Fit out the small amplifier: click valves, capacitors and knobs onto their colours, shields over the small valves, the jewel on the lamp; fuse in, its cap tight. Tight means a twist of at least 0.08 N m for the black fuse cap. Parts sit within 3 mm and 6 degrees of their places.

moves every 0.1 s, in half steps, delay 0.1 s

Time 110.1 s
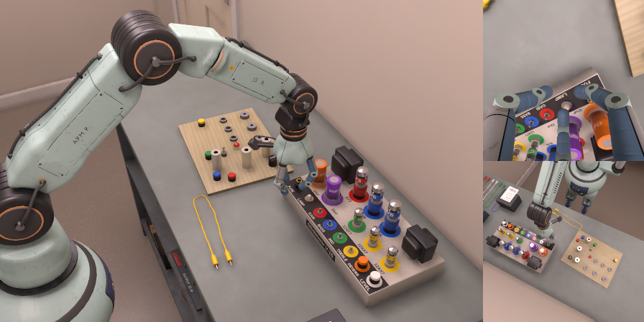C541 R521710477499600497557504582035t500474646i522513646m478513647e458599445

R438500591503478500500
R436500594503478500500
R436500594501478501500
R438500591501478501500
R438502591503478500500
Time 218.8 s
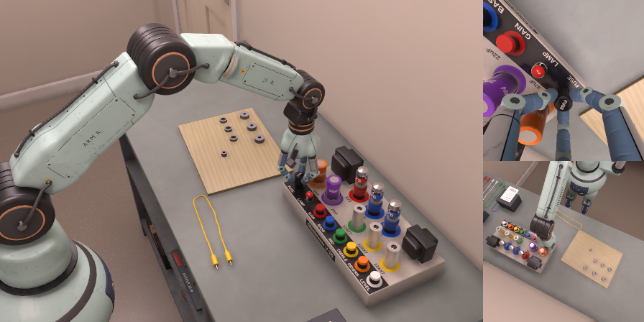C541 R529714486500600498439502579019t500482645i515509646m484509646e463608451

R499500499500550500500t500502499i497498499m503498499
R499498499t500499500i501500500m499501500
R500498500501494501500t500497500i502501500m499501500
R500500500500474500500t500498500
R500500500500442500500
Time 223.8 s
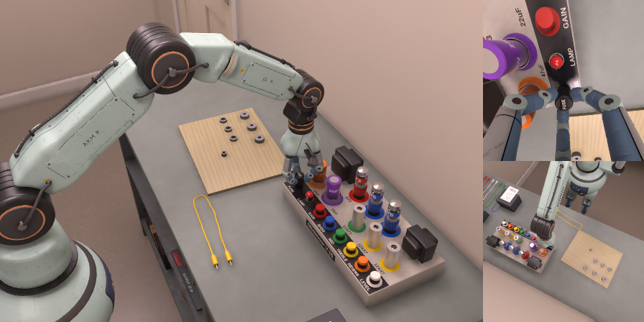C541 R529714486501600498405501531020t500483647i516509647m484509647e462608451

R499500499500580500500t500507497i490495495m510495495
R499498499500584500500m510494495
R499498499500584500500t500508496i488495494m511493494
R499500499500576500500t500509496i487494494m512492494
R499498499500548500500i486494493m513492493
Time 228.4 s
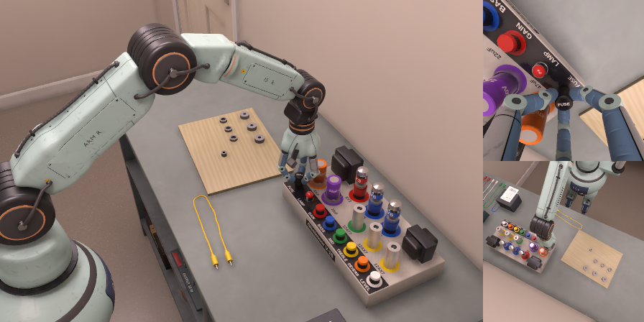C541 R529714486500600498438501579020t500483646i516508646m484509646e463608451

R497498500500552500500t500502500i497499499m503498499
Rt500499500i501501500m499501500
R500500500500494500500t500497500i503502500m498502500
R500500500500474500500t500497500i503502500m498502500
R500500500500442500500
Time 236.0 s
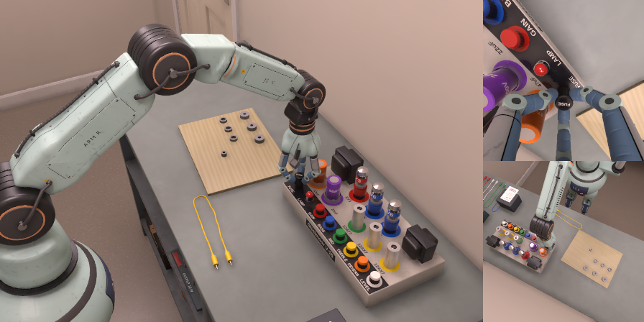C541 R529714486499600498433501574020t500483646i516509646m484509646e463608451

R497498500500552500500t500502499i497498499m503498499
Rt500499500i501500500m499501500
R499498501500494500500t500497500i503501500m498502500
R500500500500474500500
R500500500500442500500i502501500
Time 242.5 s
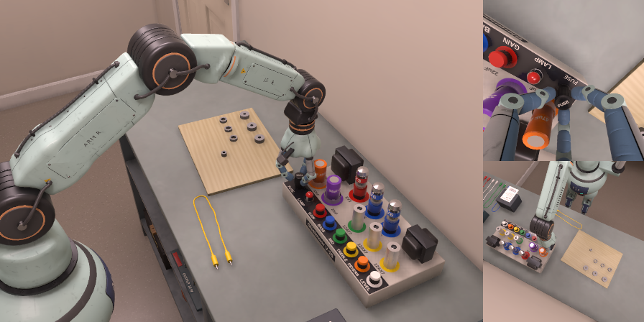C541 R529714486499600498446502584027t500478647i519510646m482511647e463608451

R503500500500406500500t500505500i496498500m504496500
R501500499500428500500
R500500500501458499500t500505500i496498500m505497500
R500500500501482499500t500501499i498499499m503499498
R500500500500502500500t500504497i494496496m507497496
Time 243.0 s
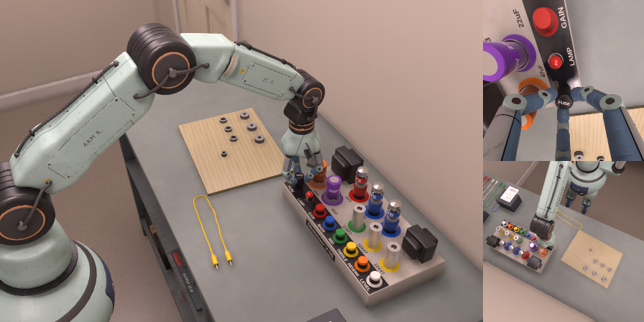C541 R529714486501600498404501528022t500482647i517510647m483509647e462608451

R500500500500536500500t500508496i489493494m512494494
R500500500500566500500t500510496i488492494m514493493
R499498499500580500500t500508497i490494495m511494495
R499498499500584500500t500506498i491496496m509495496
R499500499499584501500t500507497i489495495m510494495
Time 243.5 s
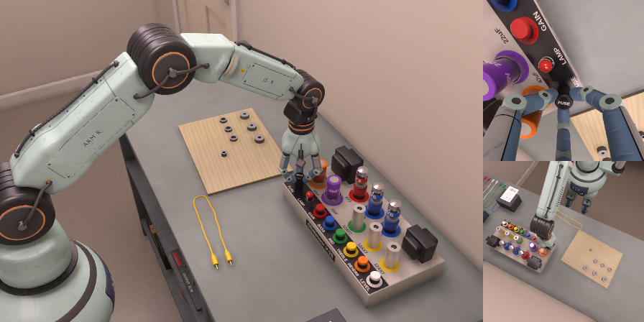C541 R529714486500600498422501562019t500483646i516509646m485509646e462608451

R497500500500578503500t500506497i492496496m508495496
R497498500501550501500t500502499i497498499m503498499
Rt500499500i502500500m500501500
R499498499500494500500t500497500i503501500m498502500
R500500500500474500500t500497500i503502500
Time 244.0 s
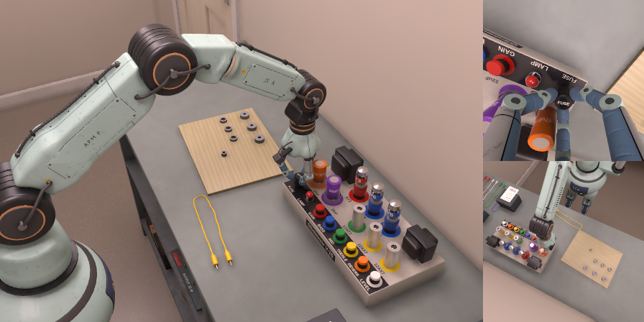C541 R529714486499600498464501593022t500481646i517509646m483509647e463608450

R500500500499444499500
R501500501499416499500i501500500m499501500
R501500501500402500500
R501500501500404500500t500504500i496498500m505498500
R501500499500428500500
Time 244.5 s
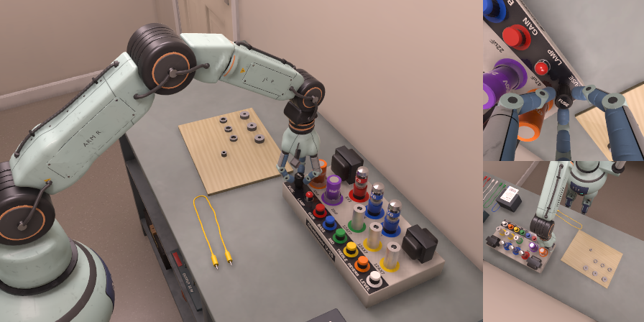C541 R529714486500600498420501560027t500479646i519510646m481510647e462608451

R500500500500458500500t500504500
R500500500500482500500t500501500i499499500m503499499
R500502500500502500500t500504498i494496497m508496496
R500502500500536500500t500508496i489493494m513494493
R500500500500566500500t500510495i487492493m515492492
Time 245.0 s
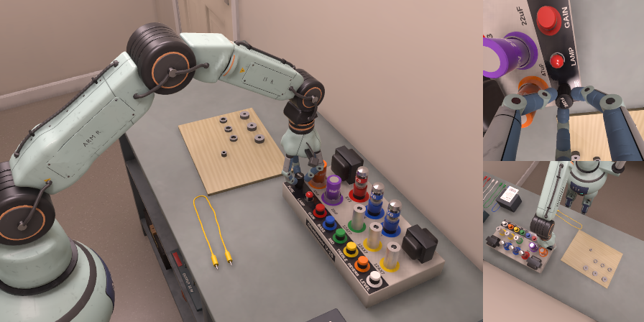C541 R529714486500600498405501531021t500482646i517510647m484509647e462608451

R499500499500580500500t500508496i489494494m511494494
R499500499500584500500t500508496i487494494m512493494
R499498499500584500500t500509496m513492493
R499498499500576500500
R499498499500548500500t500508497i488496495m511492494
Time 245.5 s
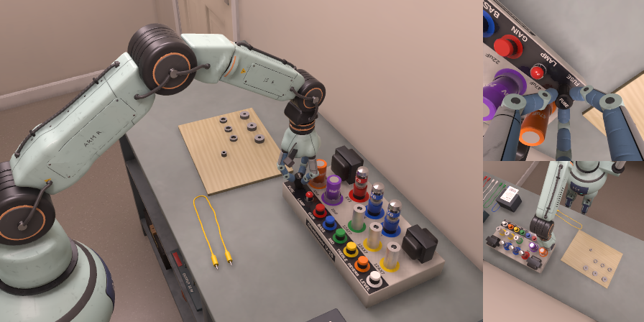C541 R529714486500600498445502584020t500483646i517508646m486509646e463608451

Rt500509496i486496494m511491493
R497498500m511490493
R497498500500500500500i486497494m511489493
Rm510489493
Rt500507497i489498496m508492495
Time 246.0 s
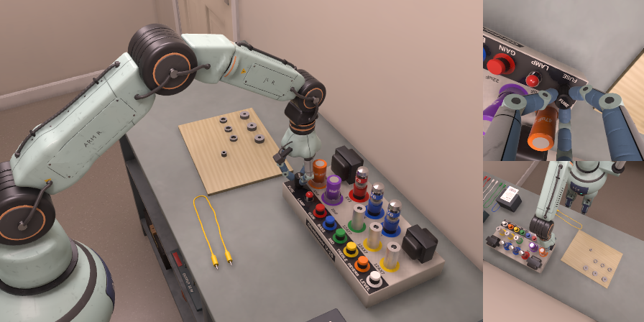C541 R529714486499600498464502593019t500483646i517507646m486510646e463608451

R497500500501502501500t500502499i496499499m503497499
R496500499t500499500i501500500m499501500
R496500499500490500500t500497500i503502500m498502500
R499500499500474500500t500497500m498501500
R500500500500444500500i502501500
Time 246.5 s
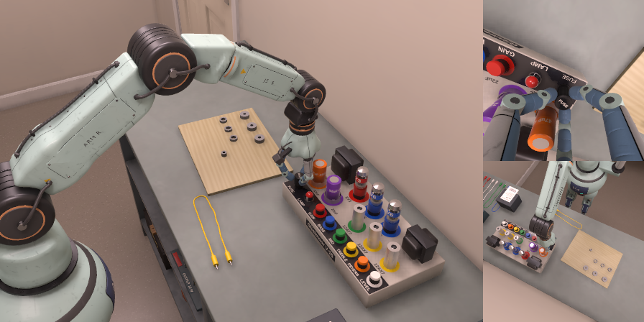C541 R529714485499600498460501592024t500480646i519508646m483512647e463608450

R501500501499416499500m500500499
R501500501499402499500
R501500501500404500500t500504501i495500501m504496500
R503500500500428500500m503496500
R501500499499458499500t500505500
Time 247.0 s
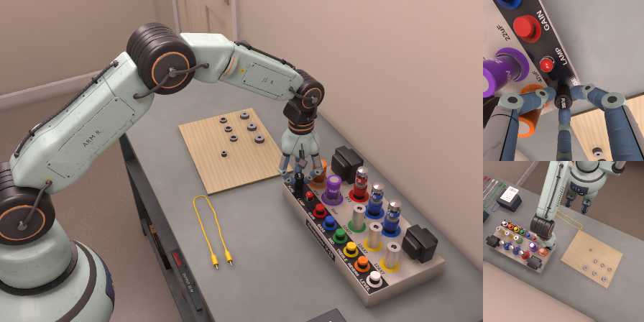C541 R529714486500600498410501544025t500480646i519509646m483511646e462608451

Rt500502499i497499499
R500500500500502500500t500505497i493495496m509495496
R500500500501536501500t500509495i489492493m514493493
R500500500500566500500
R499500499500580500500t500507497i491495495m510494495
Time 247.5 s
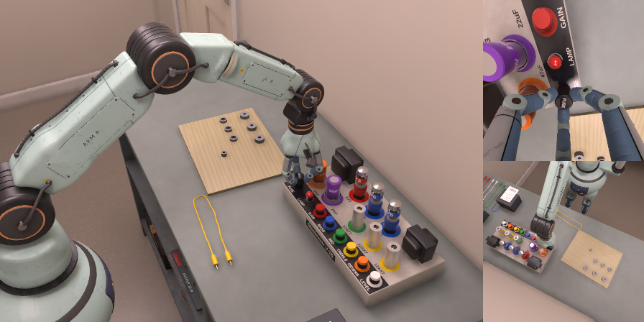C541 R529714486500600498407501537020t500482646i516508647m485510647e462608451

R499500499500584500500i490498496
R499500499500584500500i489500496m507491495
R499498499500578500500i488502496m506489495
R497498500501550501500t500507497i487501496m506487495
Rt500509496i486501495m507485494
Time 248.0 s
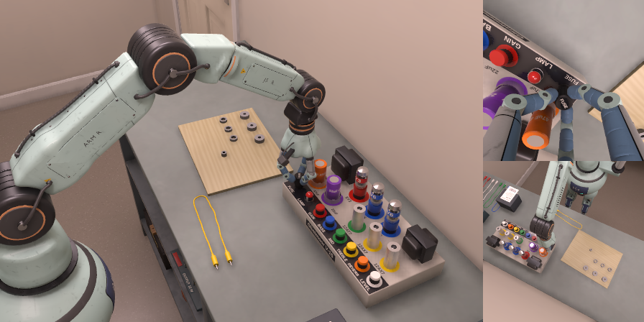C541 R529714485500600498457502590020t500483646i517505646m488513646e463608451

Rt500510496i486501495m508483493
Ri486502495
Ri486503495m507482493
hold
hold
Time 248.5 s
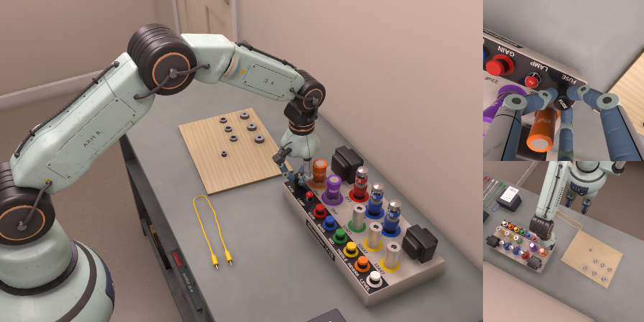C541 R529714486499600498464501593019t500482646i515505646m487513646e463608450

R500498500
Rt500510495i486504495m507482492
hold
hold
Rt500505498i494500498m506493497
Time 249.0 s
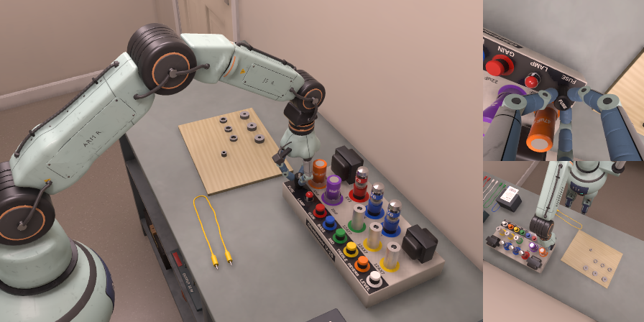C541 R529714486499600498464501593019t500482646i514507646m486512646e463608450

Rt500500501i501499500m501500500
Rt500498500i503500500m499501500
Rt500496500i504502500m496501500
Rt500494499i505504500m493501500
Ri504505500m493500500
Rm496499500
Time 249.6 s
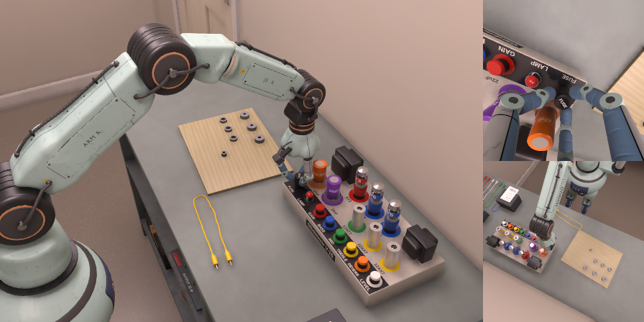C541 R529714486499600498464501593027t500478647i519508646m483514647e463608450

hold
R500488500
R499466499
R497438497m500499500
R493412496i500501501
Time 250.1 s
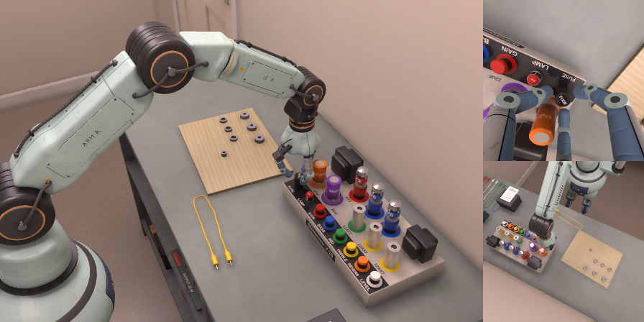C541 R529710485499600498464501593034t500475646i522512646m479513647e462606450

R483400492
R470398485i500501500
R459420479
R453452476
R463480480499500501500
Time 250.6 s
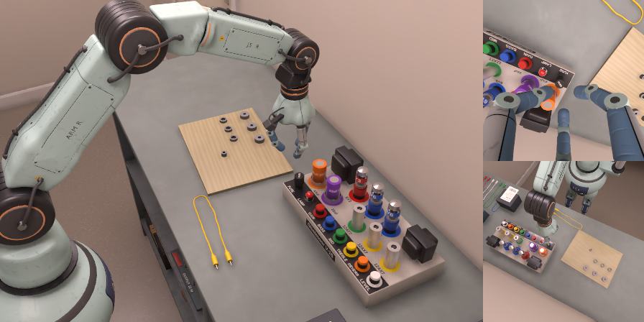C541 R523686482499600499464501593034t500475646i522513647m479513647e451592444

R482494490
hold
hold
hold
hold
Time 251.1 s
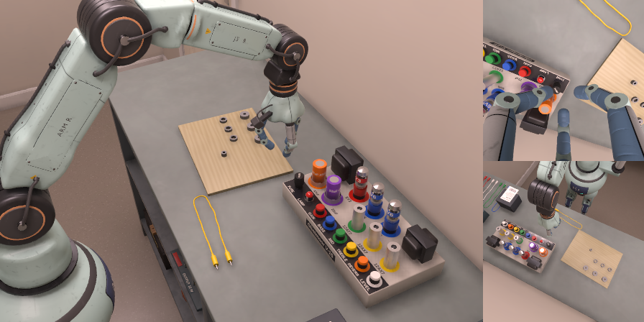C541 R518684480499600498464501593034t500475646i522513646m479513647e447588442

hold
hold
hold
hold
hold
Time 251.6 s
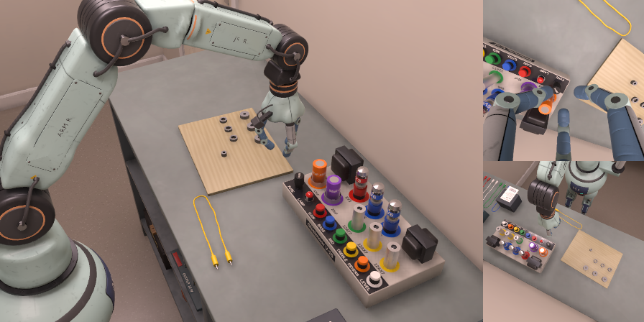C541 R518684480499600498464501593034t500475646i522513646m479513647e447588442

hold
hold
hold
hold
hold
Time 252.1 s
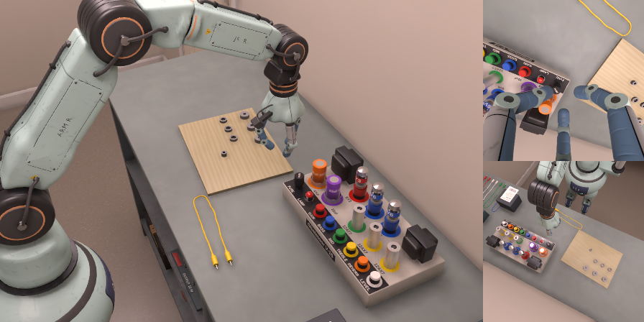C541 R518684480499600498464501593034t500475646i522513646m479513647e447588442

done
